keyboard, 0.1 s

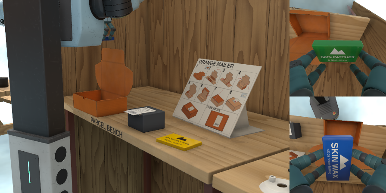R -202 77 1718, 0 100 0, -65 0 76, 46, tips 19 -31 116, 19 32 116, -19 31 116, -19 -31 116. L -409 53 1832, 35 89 29, -64 0 77, 85, tips 19 50 131, 19 -51 131, -19 -36 132, -19 37 132. Base. Camera 1289, 0 20 98, 100 0 0

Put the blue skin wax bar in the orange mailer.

R> x15 L> x15 B -4 20 -0.9
